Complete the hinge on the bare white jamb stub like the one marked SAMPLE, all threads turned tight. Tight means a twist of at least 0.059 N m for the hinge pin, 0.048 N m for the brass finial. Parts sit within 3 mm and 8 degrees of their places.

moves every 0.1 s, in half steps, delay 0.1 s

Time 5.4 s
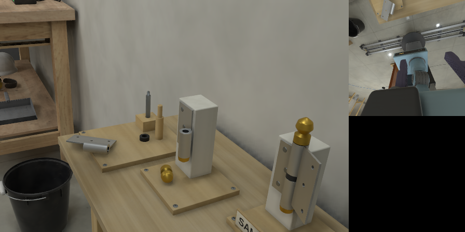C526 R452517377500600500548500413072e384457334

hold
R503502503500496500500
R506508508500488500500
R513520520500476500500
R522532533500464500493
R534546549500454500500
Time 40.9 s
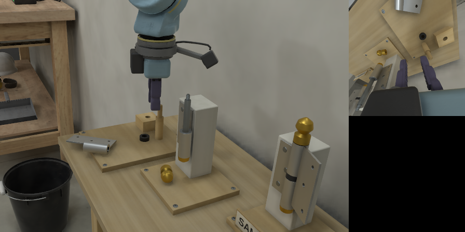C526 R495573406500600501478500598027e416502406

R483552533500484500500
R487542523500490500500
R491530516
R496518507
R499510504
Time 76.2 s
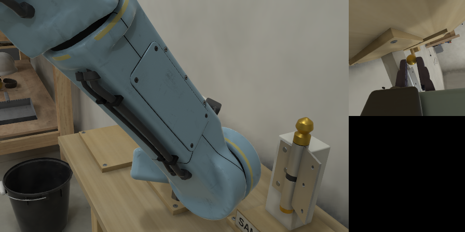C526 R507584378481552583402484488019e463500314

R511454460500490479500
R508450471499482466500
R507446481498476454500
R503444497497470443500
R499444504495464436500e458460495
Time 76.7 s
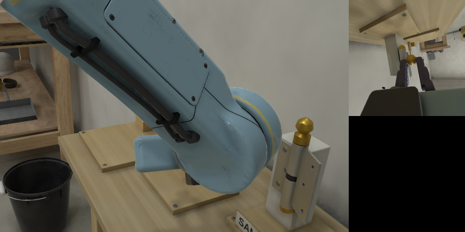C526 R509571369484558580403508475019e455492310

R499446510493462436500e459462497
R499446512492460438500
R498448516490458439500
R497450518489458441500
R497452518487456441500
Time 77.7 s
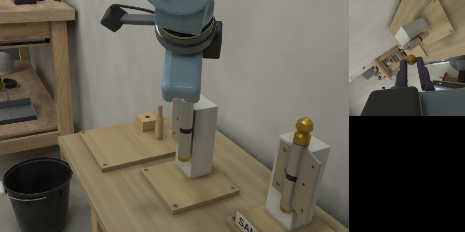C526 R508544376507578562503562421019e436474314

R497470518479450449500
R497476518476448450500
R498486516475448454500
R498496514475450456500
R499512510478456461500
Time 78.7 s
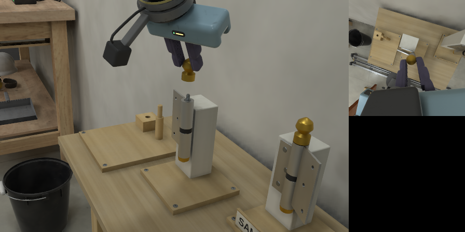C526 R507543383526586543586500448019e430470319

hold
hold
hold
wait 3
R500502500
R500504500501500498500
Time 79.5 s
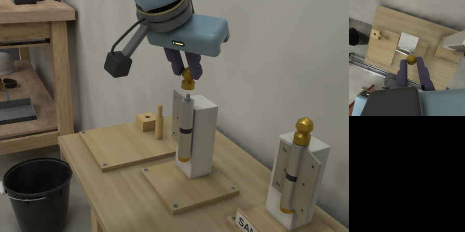C526 R507546383527586543586499449019e431471319

R500506500
R502506501
R502510501498500499500
R502510501
R500510500
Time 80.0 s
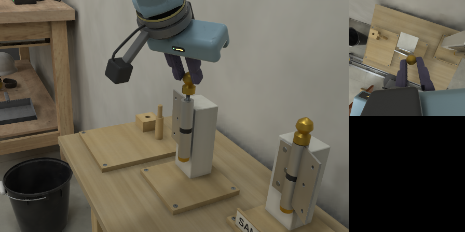C526 R507548383528586542586498449019e432471319

R500510500
R500508500
R500506500
R500504500
hold
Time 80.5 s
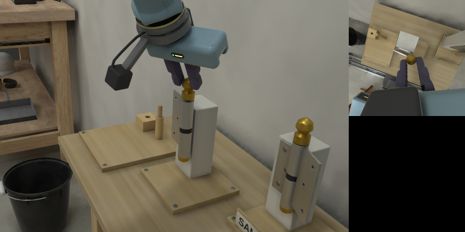C526 R507550383528586542586497449019e433471319

hold
R498504501500500500511
R497504503
R495504503
R495500503
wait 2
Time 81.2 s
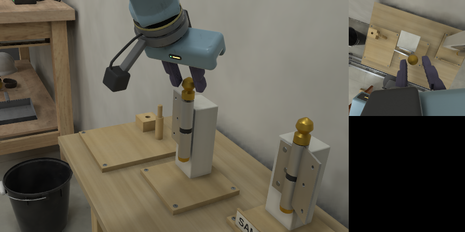C526 R506550383528586542586497449030e432471320

hold
R500500500494494500500
R501502498488486499500
R501504498480474499500e515510504
R501504496473464501500
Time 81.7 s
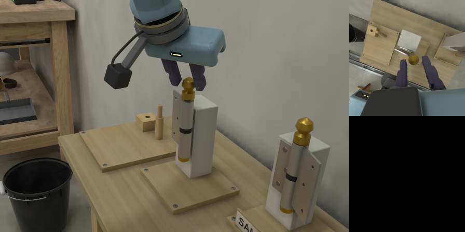C526 R506550383526588540588495453030e433471320

R501504496466456501500
R499506498464450503500
R499506496463446506500
R500508492464446509500
R500506494469452508500
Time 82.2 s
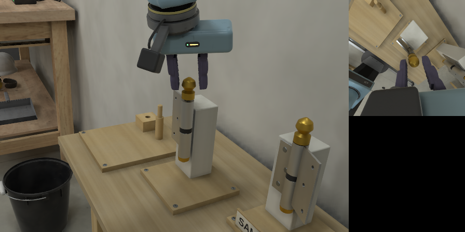C526 R506552382511597519599489497030e440476325

R500504494475458510500
R501502496481468507500
R501502496488478505500
R498500499495490503500
hold
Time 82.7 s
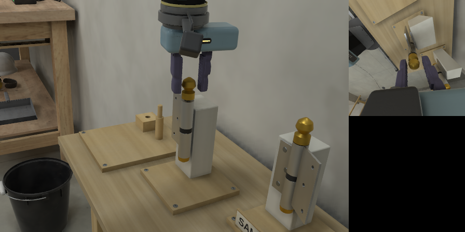C526 R506553381501600500595499532030e446480330

hold
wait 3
R504502501500500500493
R508502502500500500486
hold
R502500501
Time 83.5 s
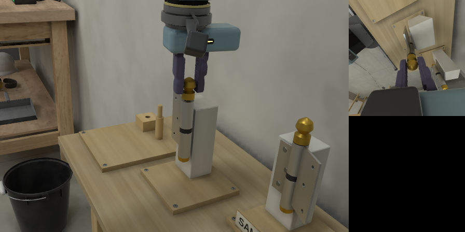C526 R507553381500600500594500533021e446481331

hold
hold
R500500500500500500490
hold
hold
R499500502500506500500
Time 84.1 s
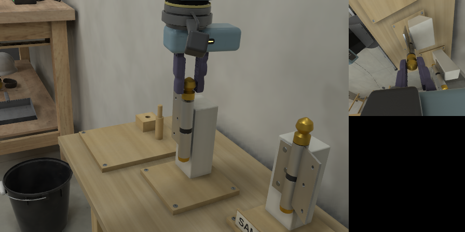C526 R507553381500600500594500533020e447481331

R499500504500542500500
R500500508500582500500
R500500508500602500500
R502500509500604500500e494496521
R504500509498606499500e496498522
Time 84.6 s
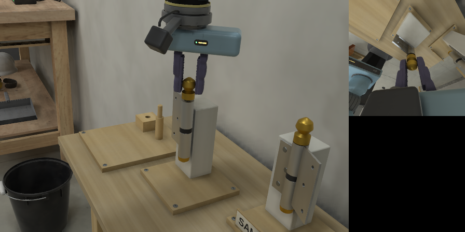C526 R507553383500600500596500473020e445480335

R506500508498606499500
R507500506500608500500
R509500505500608500500
R510500503498610499500
R510500501498608499500
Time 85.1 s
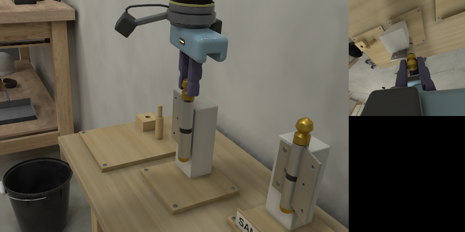C526 R509553384499600500528500404020e444479341

R511500499499608498500
R509500496499610498500
R509500496498610499500e497502518
R508500494500608500500
R507500491500610500500
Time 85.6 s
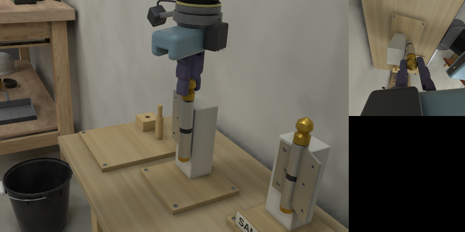C526 R511553384500600500433500426020e442479348

R505500491500610500500
R503500490500608500500
R501500490498608499500
R499500489498610499500
R496500491499610498500e488496515
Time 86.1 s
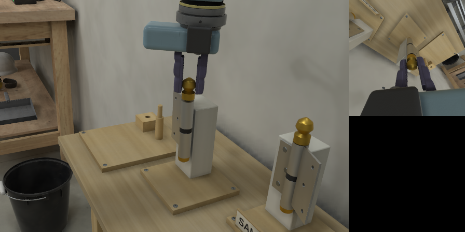C526 R512553382499600500402499518020e440479354

R494500490501610498500
R494500492501610498500
R493500494499606498500
R493500496498586499500
R495500496498556499500
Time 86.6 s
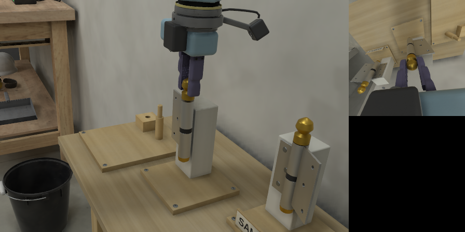C526 R510553380500600500463500593020e436478359

R497500497498540499500
R496500499498534499500
R496500499499534498500
R496500499498534499500
R496500499498530499500e491504525
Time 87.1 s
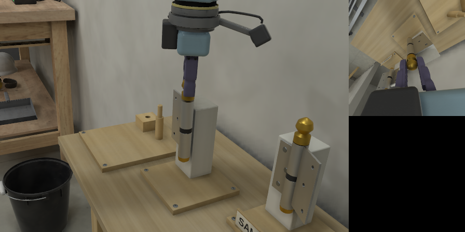C526 R509553380500600500500500600020e434478362

R499500498500518500500
hold
hold
R500500500498500499500
hold
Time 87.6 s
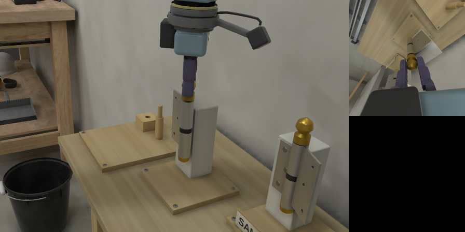C526 R509553380500600500511500599020e433478365

hold
R500500494500500500510e495502509
R500500492500494500500e494502513
R504500495498464499500e501502504
R506500500500432500500
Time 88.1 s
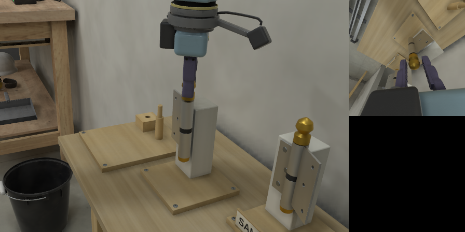C526 R509553379500600500506500600030e432479366

R510500501499416502500
R512500503499402502500
R512502510499394502500
R510500509500390500500
R507500512502386501500
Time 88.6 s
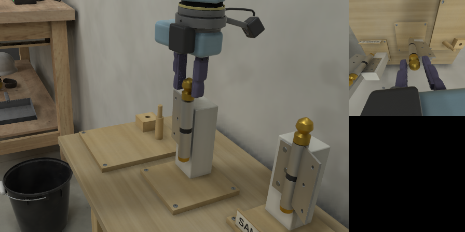C526 R512553380500600500427500569030e436479362

R505500514501386502500
R503500513499388502500
R501500513500388500500
R497500512500386500500
R494500513499388502500
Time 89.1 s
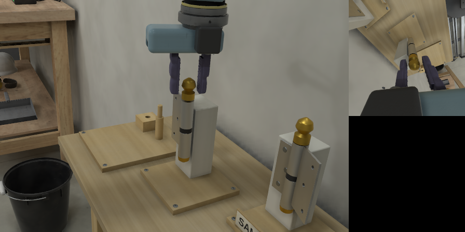C526 R513553383500600500405500469030e439479356

R492500512499388502500
R489500509499388502500
R488500505500390500500
R487500503502390501500e504496470
R485500500501388502500e505496468
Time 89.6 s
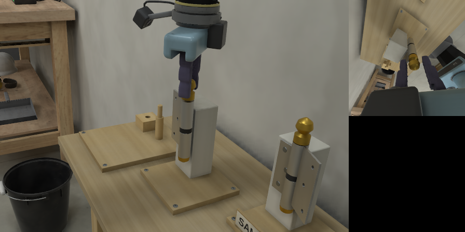C526 R510553386500600500479500402030e441479351

R488500497500390500500e504496472
R488500497500390500500e501496473
R489500493500392500500e501498473
R492500492500394500500e504498472
R492498490500394500500
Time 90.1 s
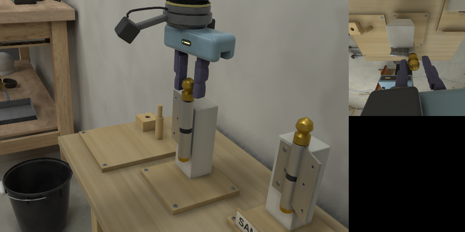C526 R507553384500600500574500432030e442478343

R495500488500394500500
R497500489502396501491
R502500492499432502500
R505500497500474500486
R504502501
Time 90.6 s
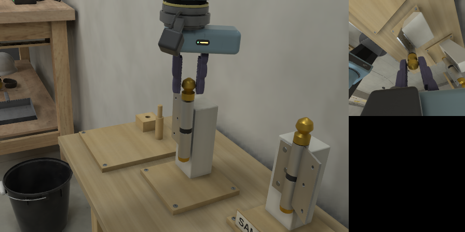C526 R507553382500600499600500506021e443478337

hold
hold
hold
R499502502500502500490
hold
hold
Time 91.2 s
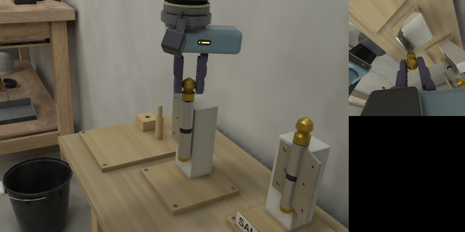C526 R507553382500600500600500506020e444478336

R499502502500504500500
R501502504500540500500
R502502509500582500500
R504502509500604500500
R506502510500608500500
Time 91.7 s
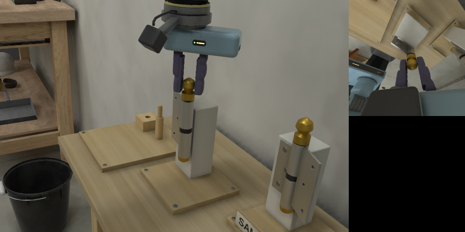C526 R507553383500600500594500466020e443478339

R508502508500608500500
R509502507498610499500
R509502505498610499500e498504522
R512502503499610498500
R513502499501612498500
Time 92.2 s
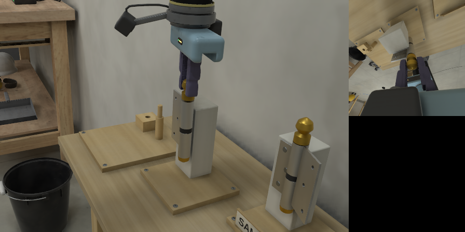C526 R509553384500600500522500402020e441478346

R511502497500616500500
R512502495498614499500
R510502492498616499500
R509502490499616498500
R507502489498616499500
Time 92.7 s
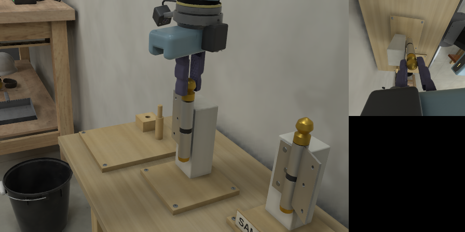C526 R511553384500600500426500433020e440479352

R505502489500614500500
R501502488501614498500e492498514
R499502487499612498500
R497502487500614500500
R495502488498616499500
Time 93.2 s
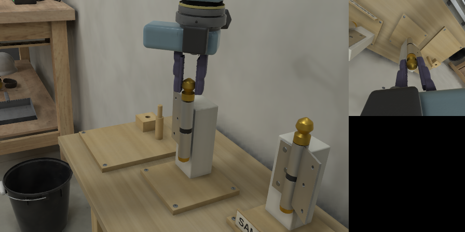C526 R512553382500600500405500532020e438479358

R492500490499612498500
R492500492499614498500
R489500493499612498500
R489500495498614499500
R490500497498588499500
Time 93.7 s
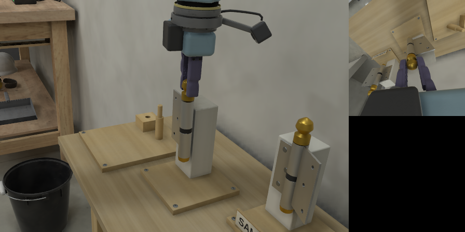C526 R510553380500600500482500598020e434479365

R494500498498542499500
hold
hold
R497500495500500500510
R498500491500494500500
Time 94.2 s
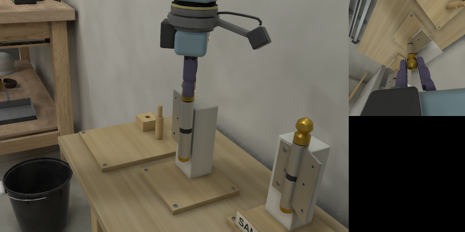C526 R509553380500600500511500599020e432480369

R502500492498464499500e503500497
R507500498500432500500e509500490
R510502503499416502500
R512500503499400502500
R512500508499394502500
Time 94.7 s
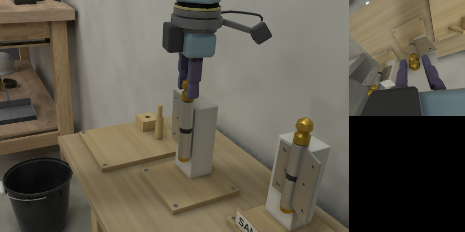C526 R511553379500600500460500592030e433479366

R510500509502390501500
R508500510502388501500
R505500512499388502500
R503500513499388502500
R501500513499386502500
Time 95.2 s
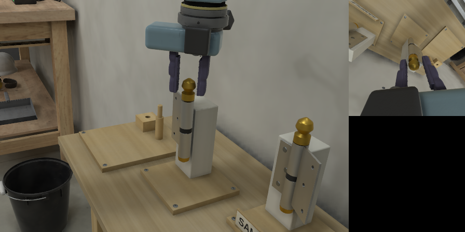C526 R513553382500600500401500512030e438480360

R497500512500388500500
R494502513500390500500
R490500512499388502500
R490500508499388502500
R488500505502388501500
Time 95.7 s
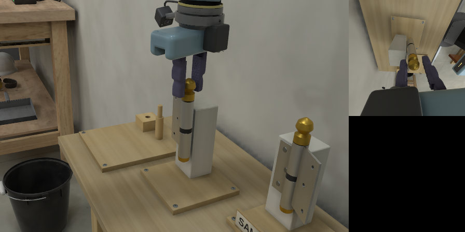C526 R511553385500600500441500419030e440479355

R489500503502386501500e505496468
R487500503500388500500e506496471
R488500499500390500500
R487498496500390500500
R488500492499392502500
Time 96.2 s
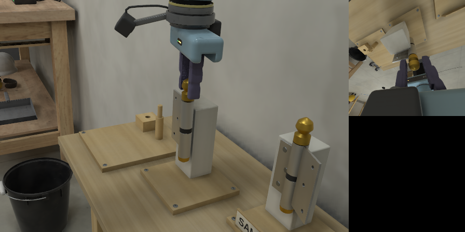C526 R508553385500600500541500409030e441478347

R490500491499394502500
R492500490500394500500
R495500488502392501500
R499500489500398500491
R504502493500432500500
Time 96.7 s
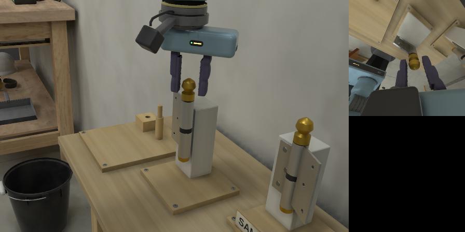C526 R506553382500600500599500485030e442477340

R505500497500474500488
hold
R502500501
hold
R500500500
R500500500500500500490
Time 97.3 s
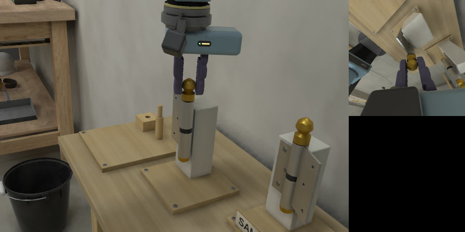C526 R507553382500600500600500506020e443478338

hold
hold
R500500500500506500500
R501500504500542500500
R502500507500582500500
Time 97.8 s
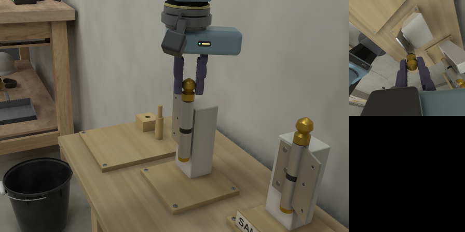C526 R507553382500600500600500504020e443478338

R502500509500602500500e495500519
R504500507501606498500e495500519
R507500506501608498500
R507500504498606499500
R509500505498606499500
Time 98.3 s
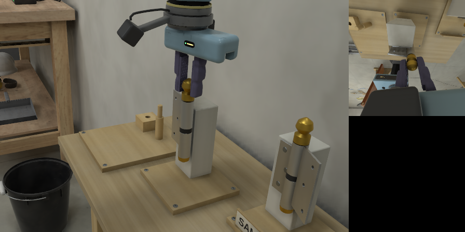C526 R508553384500600501565500424020e441478344

R510500501498610499500
R511500499498614499500
R509500496498612499500
R510500494498610499500
R508500494498610499500
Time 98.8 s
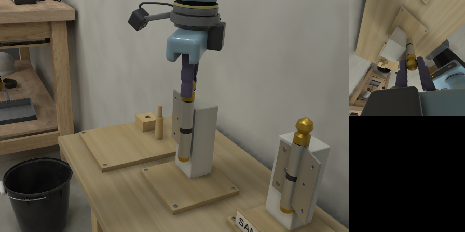C526 R510553384500600500468500405020e440479351

R507500491498614499500
R505500489499614498500e495500517
R503500488498614499500
R501500488500612500500
R499500489501612498500
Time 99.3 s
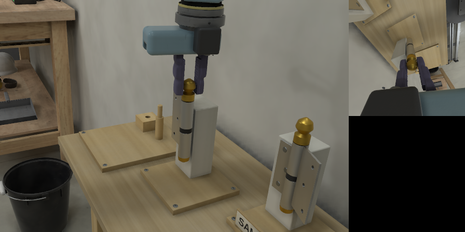C526 R512553383500600500402500481020e438479357

R497500489499612498500
R495500488498612499500
R492500490500614500500
R492500492501610498500
R491500493499612498500
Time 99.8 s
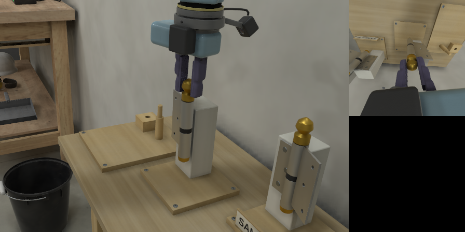C526 R511554380500600500435499576020e435480364

R489500495498614499500e484502527
R490500497498588499500
R496498499498540499500
R499498498
hold
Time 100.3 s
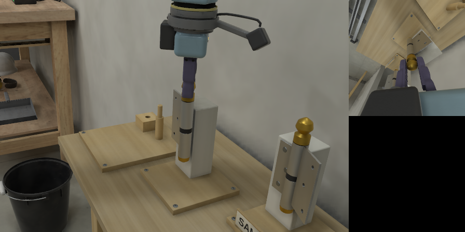C526 R509554380500600500511500599020e432480370

hold
R498500493500500500510
R498498491500494500500e496502505
R503498490498464499500e501504504
R508502500498432501500
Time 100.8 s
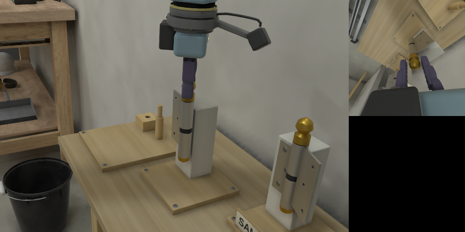C526 R509553378500600501507499600030e431480370

R510502503499414502500
R512502503501400502500
R511500507500392500500
R510500509500388500500
R507500512499388502500
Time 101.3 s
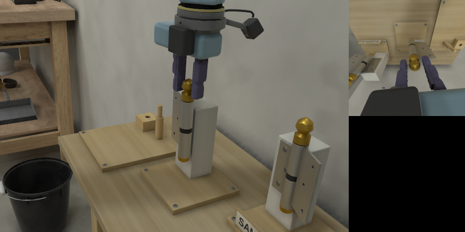C526 R512554380500600500427500568030e435480365

R507500512499388502500
R503500513501388502500
R499500512501388502500
R496500513500390500500
R494500513500386500500
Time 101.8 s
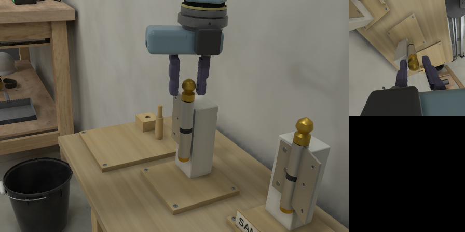C526 R513554383500600500405500470030e438480359

R493500511499388502500
R492502508499386502500
R488500507500388500500
R486498505500390500500
R487500501499388502500
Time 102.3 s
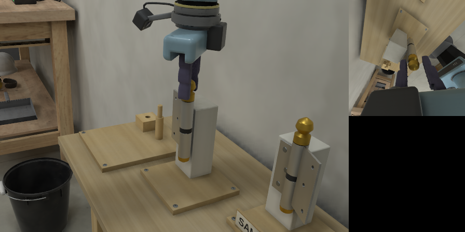C526 R510553385500600500480500402030e440479353

R488502499499390502500e507494469
R487500494502390501500e505494466
R488498492502392501500e502494469
R490500491500394500500e504498472
R492500490500394500500
